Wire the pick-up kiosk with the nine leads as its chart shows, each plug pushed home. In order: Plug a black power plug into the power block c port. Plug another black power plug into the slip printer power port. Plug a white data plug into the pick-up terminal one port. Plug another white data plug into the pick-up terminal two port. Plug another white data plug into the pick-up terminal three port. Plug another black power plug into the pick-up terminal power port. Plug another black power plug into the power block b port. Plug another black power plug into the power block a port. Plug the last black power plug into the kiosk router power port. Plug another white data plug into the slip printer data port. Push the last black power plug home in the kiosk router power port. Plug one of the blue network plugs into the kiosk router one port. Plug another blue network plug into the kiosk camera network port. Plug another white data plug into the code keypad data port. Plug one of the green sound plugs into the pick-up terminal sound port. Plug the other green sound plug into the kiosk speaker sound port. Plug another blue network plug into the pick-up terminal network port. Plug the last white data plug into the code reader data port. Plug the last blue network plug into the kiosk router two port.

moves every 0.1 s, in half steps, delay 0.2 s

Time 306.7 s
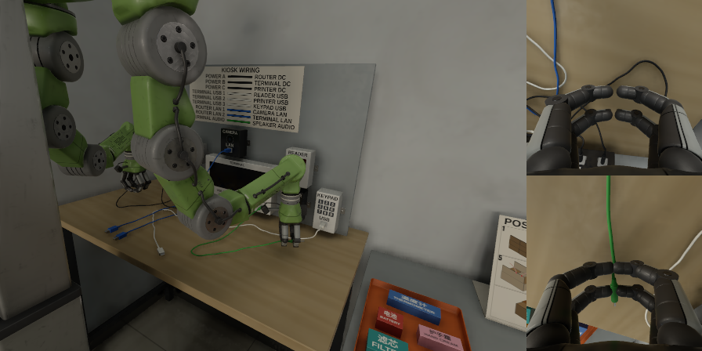C516 R529611441505600501489500599000t519494629i518505629m482510629r482490629e473562385 L370603516502600504405500532003t519510631i518491630m482490630r482509631e371550437

R481494553500428500500
R480492558500414500500i500472476
R483492559500410502500
R486494565498414502500
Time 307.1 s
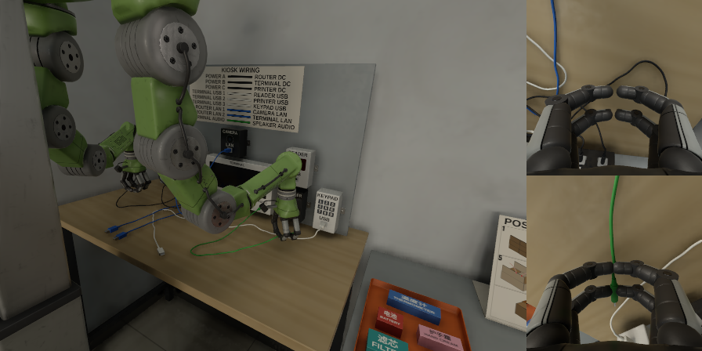C516 R525610451504600502448500585000t519494629i518505629m482510629r482490629e475560390 L370603516502600504405500532003t519510631i518491630m482490630r482509631e371550437

R491494570500424500500
R504496571500454500500
R515500564
R520500551502498500500
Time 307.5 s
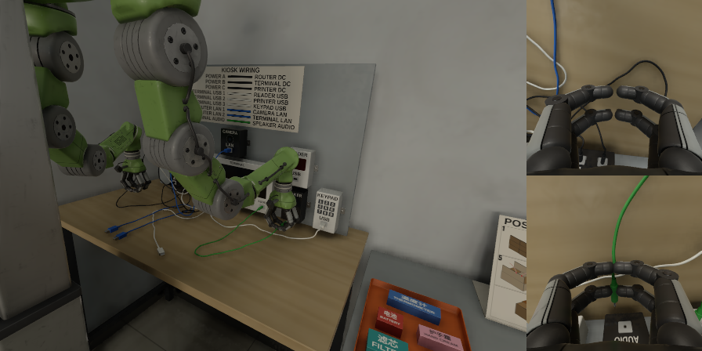C516 R525609467502600502412500548000t519494629i518505629m482510629r482490629e480556400 L370603516502600504405500532003t519510631i518491630m482490630r482509631e371550437

R518500533
R509498514
hold
R499498496
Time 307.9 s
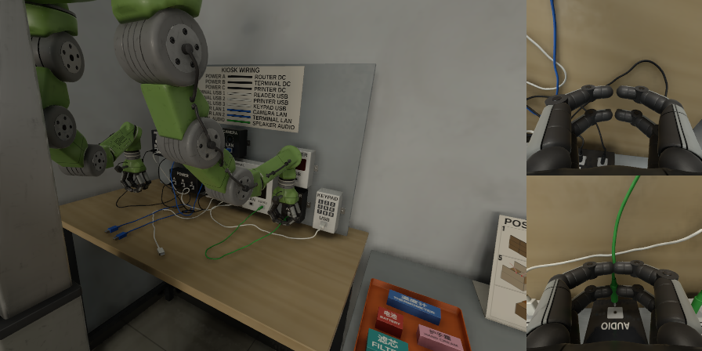C516 R527610474502600503412500547000t519494629i518505629m482510629r482490629e484551408 L370603516502600504405500532003t519510631i518491630m482490630r482509631e371550437

hold
hold
R503500503
R504502507
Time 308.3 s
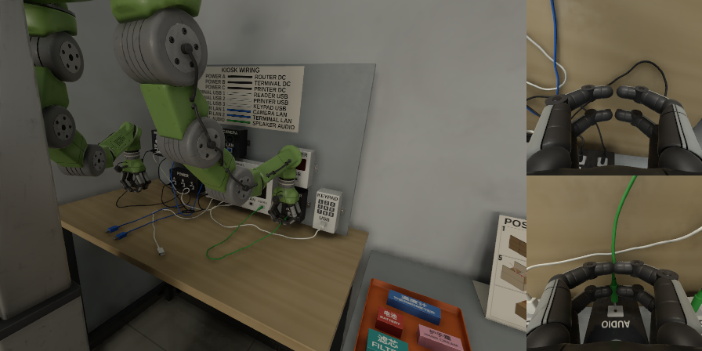C516 R527610474502600503412500548000t519494629i518505629m482510629r482490629e484552407 L370603516502600504405500532003t519510631i518491630m482490630r482509631e371550437

R504500509
R503500505
R503496505
R503498505
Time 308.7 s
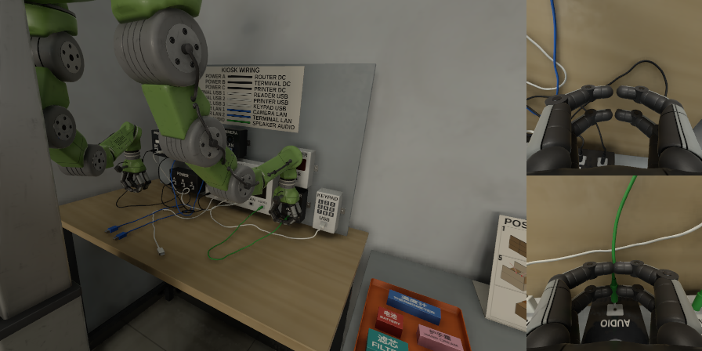C516 R528610476502600503412500548000t519494629i518505629m482510629r482490629e485550409 L370603516502600504405500532003t519510631i518491630m482490630r482509631e371550437

R504498507502500500500
R506498507
R506498507504500499500
R506496507
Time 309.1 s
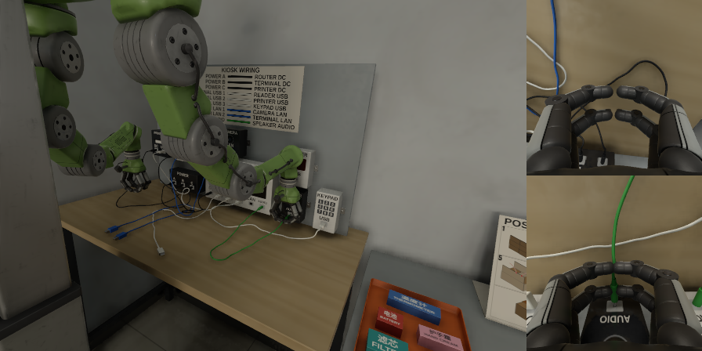C516 R529610477502600504412500548000t519494629i518505629m482510629r482490629e486549410 L370603516502600504405500532003t519510631i518491630m482490630r482509631e371550437

R506496509503500497500
R507496511503500497500
R507494511503500497500
R509492512
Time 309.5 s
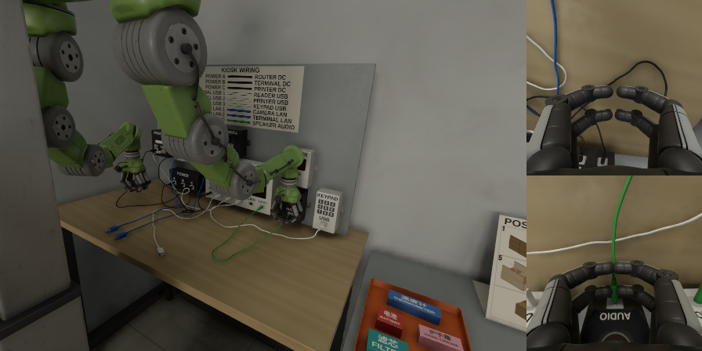C516 R530610479503600506412500548000t519494629i518505629m482509629r482490629e486549411 L370603516502600504405500532003t519510631i518491630m482490630r482509631e371550437

R509492514t500518486
R510492516
R510492516
hold
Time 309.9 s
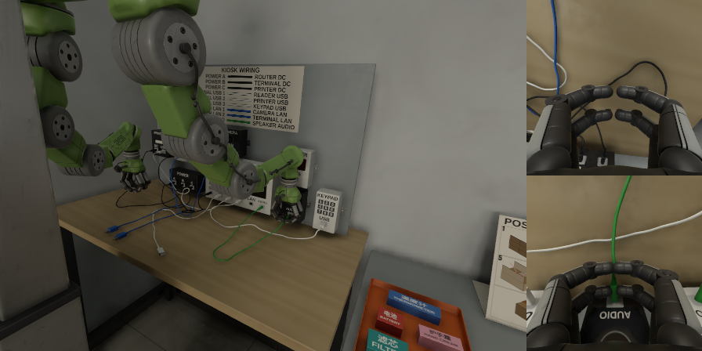C516 R530610479503600506412500548000t519494629i518505629m482509629r482490629e486549412 L369603515502600504405500532003t519510631i518491630m482490630r482509631e371550437

hold
hold
R503496503i500472476m500472477 L490500500
R502496500t500512490i500480484m500478484r500522484 L476500503
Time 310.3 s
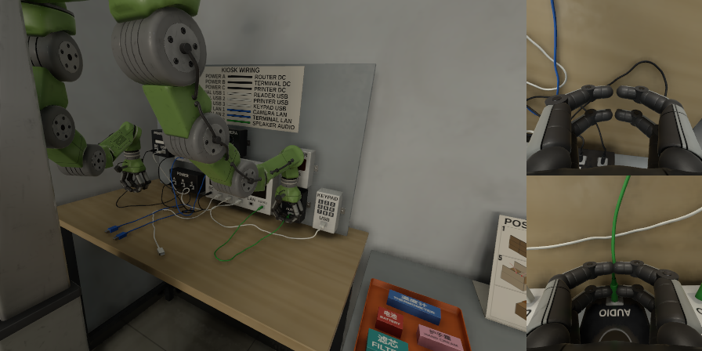C516 R531610480503600506412500548000t519494629i518505629m482509629r482490629e487548412 L370603516502600504405500532003t519510631i518491630m482490630r482509631e371550437

R502498500t500500498i500496496m500494495r500507495 L456500506
Rt500490502i500510501m500506501r500495501 L434498507
Rt500489502i500512501m500508501r500493501 L412498510
Rt500489502i500513501m500509502r500492502 L398498511
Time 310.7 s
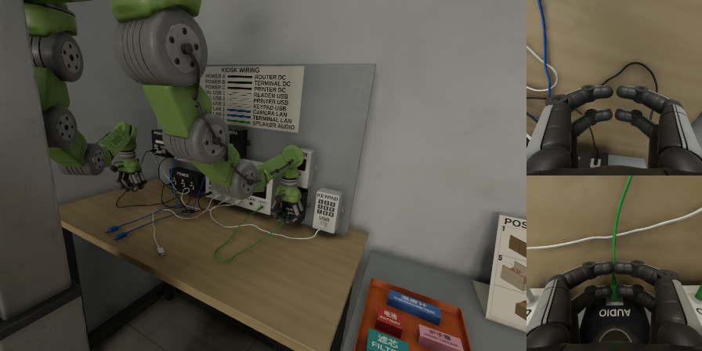C516 R531610480504600506412500548000t519491629i518507629m482511629r482489629e486549411 L361603517502600504405501532003t519510631i518490630m482490630r482509631e369550439

Rt500496501i500507501m500505501 L394498512
R497496497i500502501m500501501r500498501 L396498511
R496486493t500501500i500499500m500499500r500501500 L406498509
R495476489t500501500r500501500 L421496506
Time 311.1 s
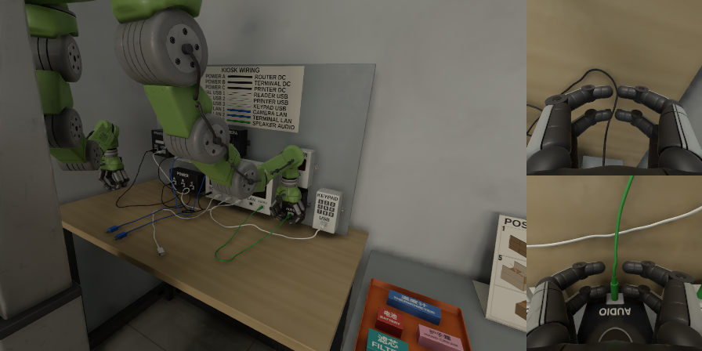C516 R531610480504600506412500548021t519482631i518519630m482518631r482482631e486549411 L339603520503600504405501532003t519510631i518490630m482490630r482509631e362548445

R491472479i500499500 L445496502
R482476467t500497500i500502500m500503500r500497500 L467498501
R467484454i500503500m500504500r500496500 L485498499
R447490448
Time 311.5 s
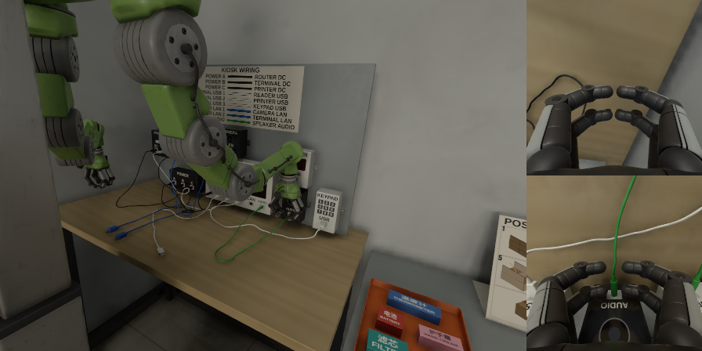C516 R528605477504600507412500548019t519482631i518518630m482517631r482482631e484551408 L327603522502600504405501532003t519510631i518490630m482490630r482509631e357546449

R426496455498494502500i500502500
R409500470498484502500
R396502483498464500500
R387502491498442500500
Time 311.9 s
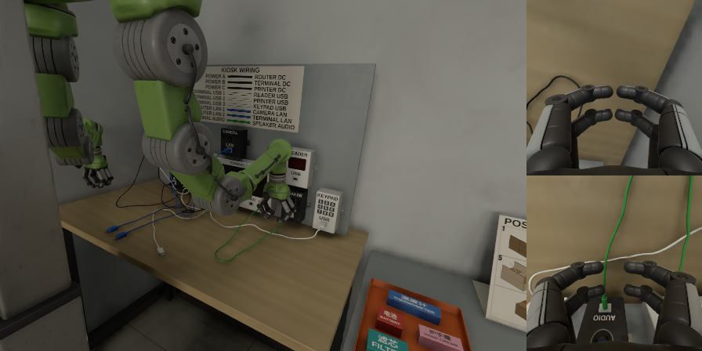C516 R514604468503600507410500543025t519479631i518521630m482521631r482479631e475557398 L326603522502600504405500532003t519510631i518490630m482490630r482509631e357546449

R384504494498426500500 L502498500
R386504493498416502500
R390504494498412502500
R397502497500410502500
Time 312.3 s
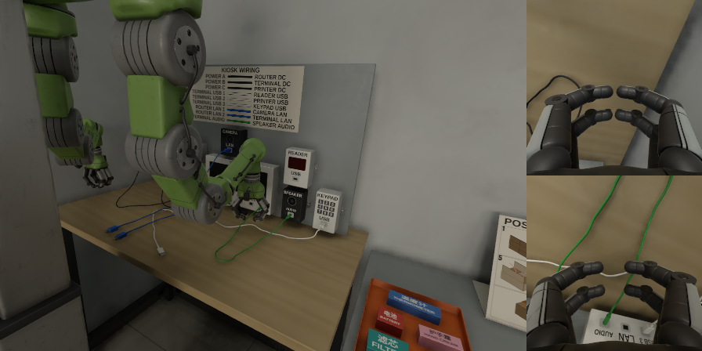C516 R490604467501600507400501495025t519479631i518521630m482521631r482479631e466559391 L326603522502600504405500532003t519510631i518490630m482490630r482509631e357546449

R402502502500410500500
R406502503500410500500
R406502503498410502500
R404500503498408502500
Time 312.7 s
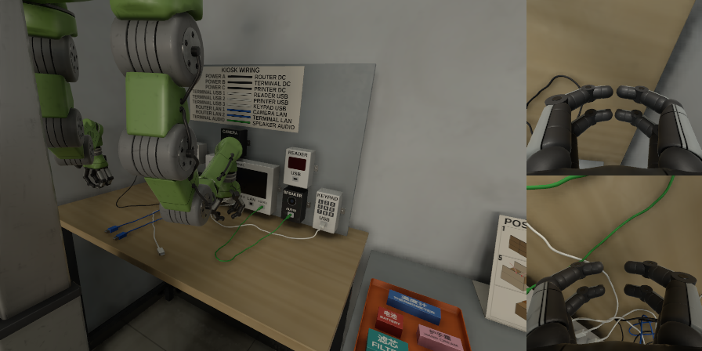C516 R469605468497600505424501435025t519479631i518521630m482521631r482479631e461559390 L326603522502600504405500532003t519510631i518490630m482490630r482509631e357546449

R404500501500410500500
R403500496500410500500
R399502490500410502500
R394500485500410502500
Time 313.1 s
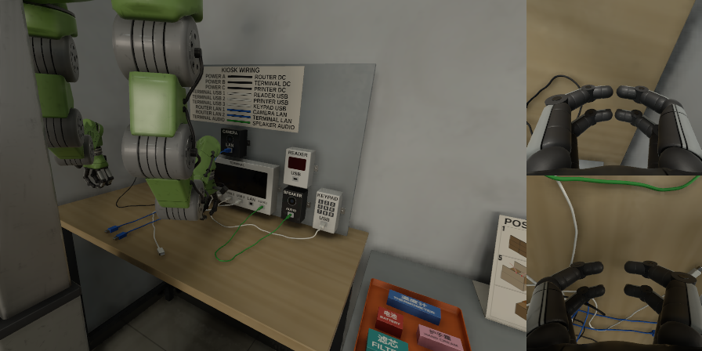C516 R448605468495600501481500402025t519479631i518521630m482521631r482479631e457557392 L326603522502600504405500532003t519510631i518490630m482490630r482509631e357546449

R386502479500410502500
R382502476500412502500
R376502471500416502500
R376500469500424500500
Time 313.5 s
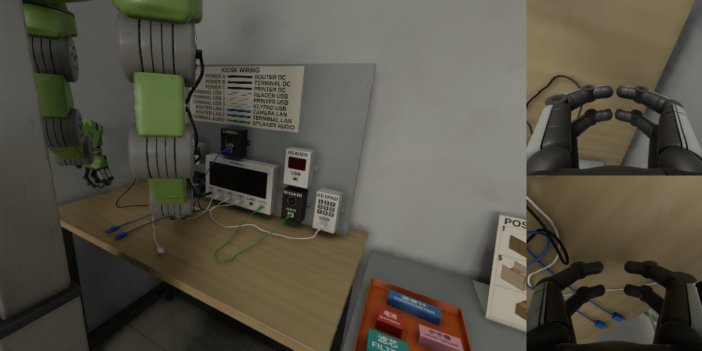C516 R424606465496600497545500411025t519479631i518521630m482521631r482479631e451556394 L326603522502600504405500532003t519510631i518490630m482490630r482509631e357546449

R384502469500440500500
R399506472500458502500
R420512475501480504500
R437518477
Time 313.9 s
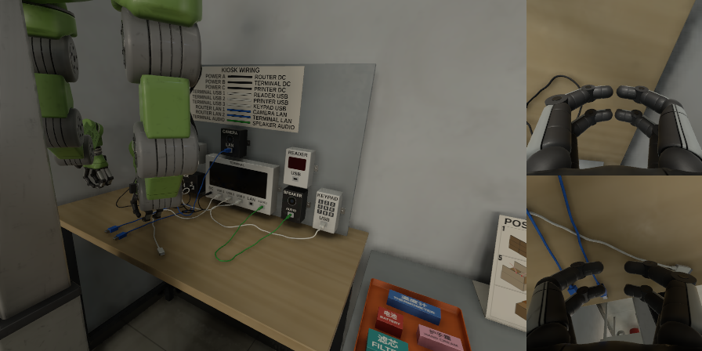C516 R400607459498600496580499440025t519479631i518521630m482521631r482479631e442554396 L326603522502600504405500532003t519510631i518490630m482490630r482509631e357546449

R464526486500500502500
R484528493
R497518497
hold
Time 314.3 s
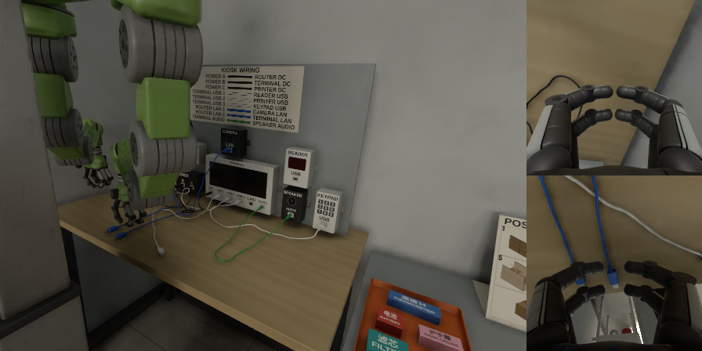C516 R390612456498600495582499442025t519479631i518521630m482521631r482479631e438554397 L326603522502600504405500532003t519510631i518490630m482490630r482509631e357546449

hold
hold
hold
hold
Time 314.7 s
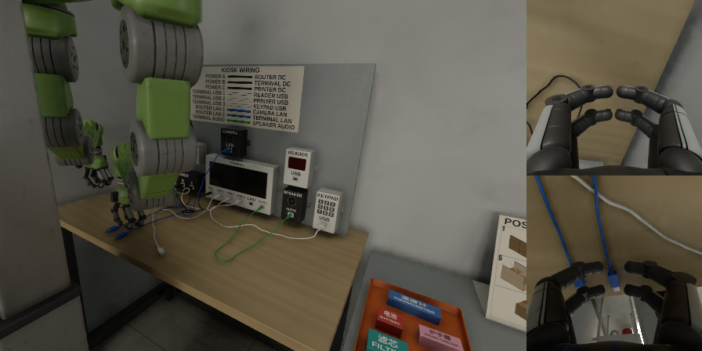C516 R390613456497600496581500442025t519479631i518521630m482521631r482479631e438554397 L326603522502600504405500532003t519510631i518490630m482490630r482509631e357546449

L502498498
R502498498 L503498497
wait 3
R498510498502488500500
R494520499502474500500 L502498498
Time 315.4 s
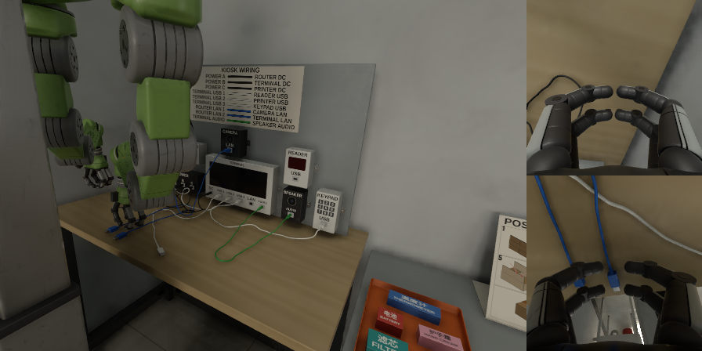C516 R391613456497600496581500442025t519479631i518521630m482521631r482479631e438554396 L326603522502600504405500532003t519510631i518490630m482490630r482509631e357546449

R494530499500470500500
R494532499500476500500
R496532499500486500500
R500526498
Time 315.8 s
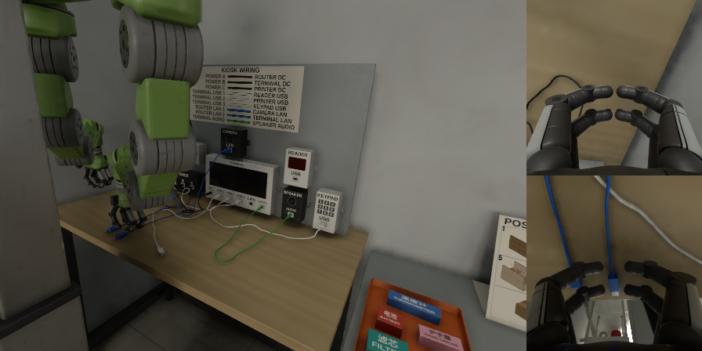C516 R389619456498600495591500458025t519479631i518521630m482521631r482479631e437554398 L327603522502600504405500532003t519510631i518490630m482490630r482509631e357546449

R501514496
hold
Rt500499501
Rt500503501i500498501m500497500r500503500
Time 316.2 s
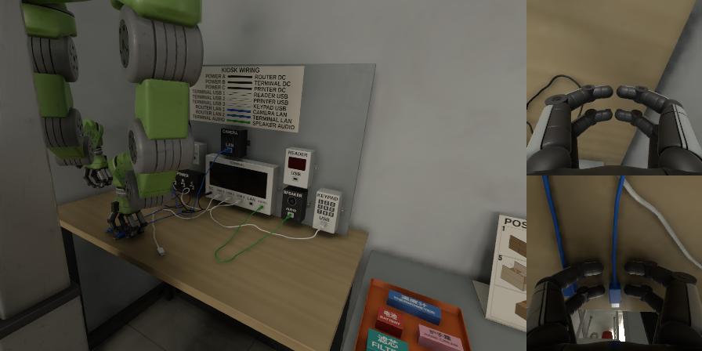C516 R389622457498600496592500460025t519480630i518521630m482521631r482479631e437555398 L327603522502600504405500532003t519510631i518490630m482490630r482509631e357546449

Rt500505501i500496501m500495500r500505500
Rr500505500
Ri500496501m500495500r500505500
Rt500502501i500496501m500495500r500505500
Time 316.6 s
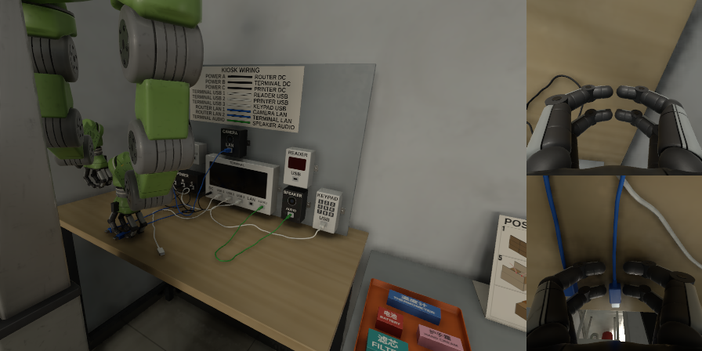C516 R389622457498600496592500460018t519484630i518518630m482517631r482483631e437555398 L327603522502600504405500532003t519510631i518490630m482490630r482509631e357546449

Rt500502500i500496500m500495500r500505500
Rt500503500i500495500m500500499r500500499
Rt500503500i500495500m500501499r500500499
Rt500503500
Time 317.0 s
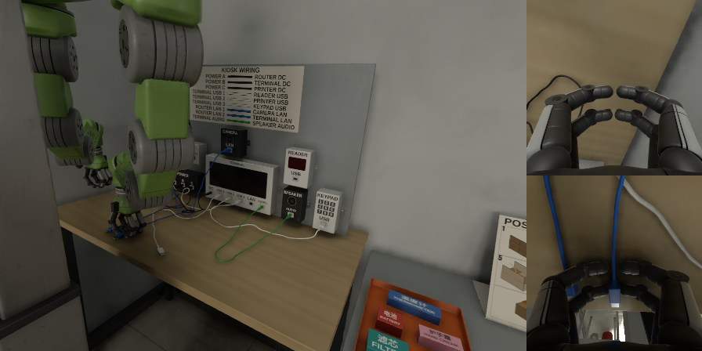C516 R389622457498600496592500460011t519486630i518513630m482515631r482485631e437555398 L327603522502600504405500532003t519510631i518490630m482490630r482509631e357546449

Rt500503501i500496501
Rt500503501i500496501
Rt500503501i500496501
Rt500503501i500496501
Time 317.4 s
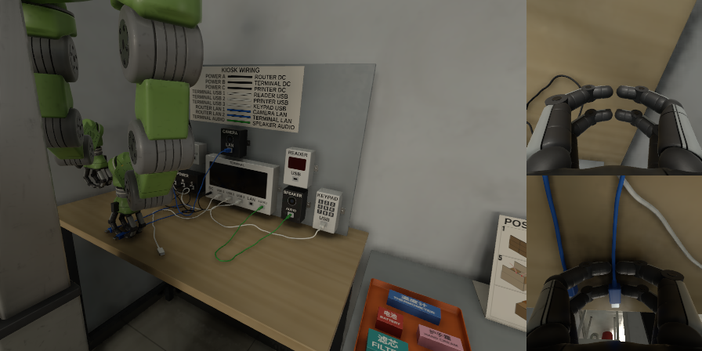C516 R389622457498600496592500460002t519490630i518509630m482516631r482484631e437555398 L327603522502600504405500532003t519510631i518490630m482490630r482509631e357546449

Rt500503500i500495500
Rt500504500i500495500
Rt500501500i500499500
Rt500507495i500488492m500488494r500513494
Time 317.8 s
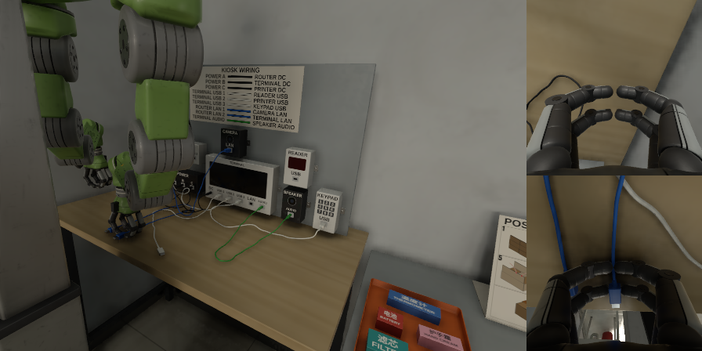C516 R389622457498600496592500460000t519492631i518507631m482516631r482484631e437555398 L327603522502600504405500532003t519510631i518490630m482490630r482509631e357546449

Rt500514488i500477481m500476484r500524484
Rt500520483i500470473m500470476r500530476
Rt500518486i500473476m500470477
R502500498i500474478
hold
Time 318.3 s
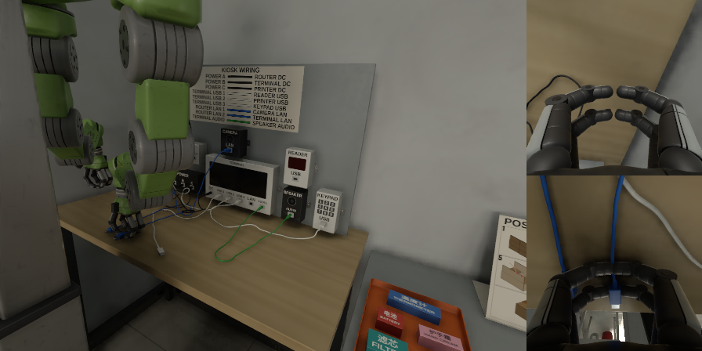C516 R389622456498600495592500460000t519495628i518504628m482514629r482486630e437555398 L327603522502600504405500532003t519510631i518490630m482490630r482509631e357546449

Rr500530477
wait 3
R502498498
R502490498
R502478498
R500464498
R500458498
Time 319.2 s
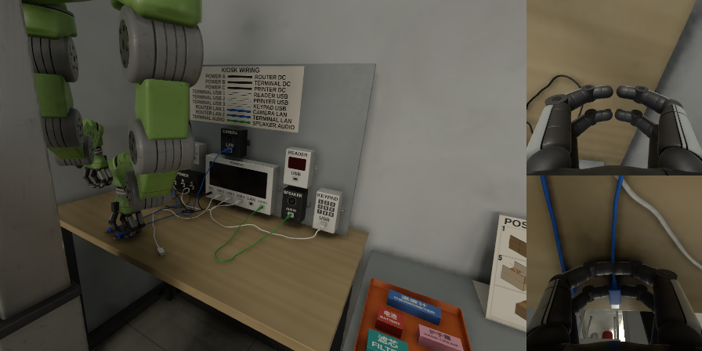C516 R389620456498600495591500460000t519495628i518504628m482514629r482486630e437555398 L327603522502600504405500532003t519510631i518490630m482490630r482509631e357546449

R500458498 L501498496
R502464498
R502478498
R502492498500500500500
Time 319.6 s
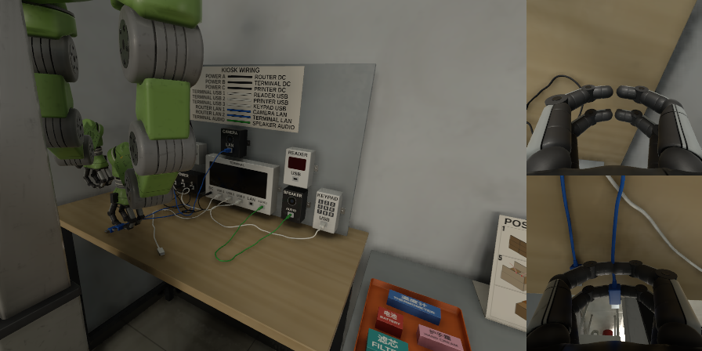C516 R389612456498600496591500460000t519495628i518504628m482514629r482486630e437553398 L327603522502600504405500532003t519510631i518490630m482490630r482509631e357546449

hold
hold
R512498499500506500500
R530498504500516500500
R560498511500534500500
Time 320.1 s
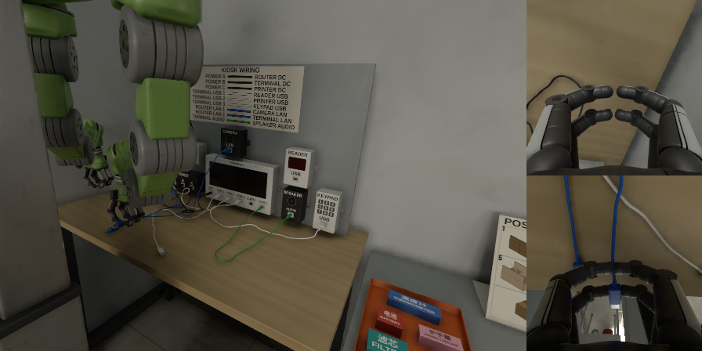C516 R390611457498600496591500458000t519495628i518504628m482514629r482486630e437553397 L327603522502600504405500532003t519510631i518490630m482490630r482509631e357546449

R584498516500550500500
R599498519500568500500
R604498517500580500500
R600498514500586498500i500473477
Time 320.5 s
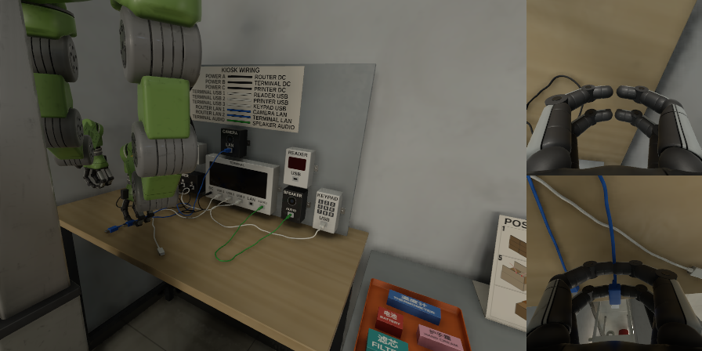C516 R403611459496600496576500435000t519495628i518504628m482514629r482486630e445556394 L327603522502600504405500532003t519510631i518490630m482490630r482509631e357546449

R593498512500588498500
R584498509500588498500
R579498506500586498500
R576498507500586498500
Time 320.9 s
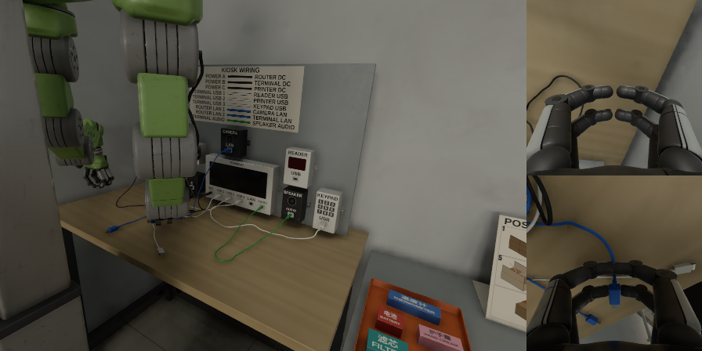C516 R423610463495600499523500403000t519494628i518504628m482514629r482486630e452558391 L327603522502600504405500532003t519510631i518490630m482490630r482509631e357546449

R571498506500586498500
R569498507500586498500
R568498509500588498500
R566498512500588498500
